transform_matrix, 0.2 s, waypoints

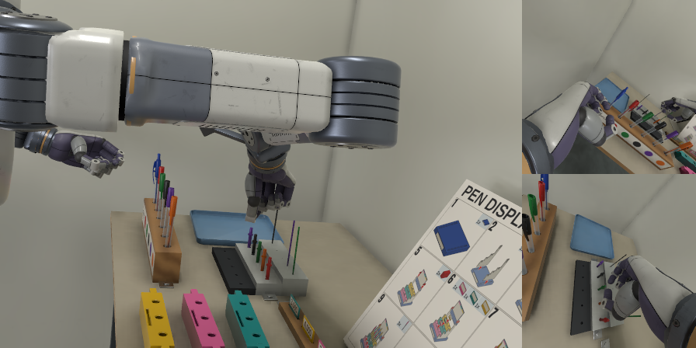R 601 -75 884, -1 5 -100, 88 47 1, 3, tips 17 34 106, 18 60 108, 6 43 74, -10 40 66, -21 39 60. L 538 261 902, 13 -93 -34, -99 -14 0, 3, tips 17 -34 106, 18 -60 108, 7 -44 74, -10 -40 66, -21 -39 60. Camera -258 -826 1245, 73 64 -23, 68 -73 13
right matrix: -0.473 0.881 -0.011 0.601 0.880 0.473 0.045 -0.075 0.045 0.012 -0.999 0.884; gripper: 0.003; thumb: 0.017 0.034 0.106; index: 0.018 0.060 0.108; middle: 0.006 0.043 0.074; ring: -0.010 0.040 0.066; little: -0.021 0.039 0.060
left matrix: 0.050 -0.990 0.130 0.538 -0.335 -0.139 -0.932 0.261 0.941 0.003 -0.338 0.902; gripper: 0.003; thumb: 0.017 -0.034 0.106; index: 0.018 -0.060 0.108; middle: 0.007 -0.044 0.074; ring: -0.010 -0.040 0.066; little: -0.021 -0.039 0.060

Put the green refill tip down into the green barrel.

right matrix: -0.435 0.901 -0.015 0.605 0.900 0.435 0.038 -0.126 0.041 0.003 -0.999 0.879; little: -0.021 0.039 0.059
left matrix: 0.050 -0.990 0.130 0.538 -0.334 -0.139 -0.932 0.261 0.941 0.003 -0.338 0.902; gripper: 0.004; thumb: 0.017 -0.033 0.106; index: 0.018 -0.061 0.108; middle: 0.007 -0.044 0.075; little: -0.021 -0.039 0.059
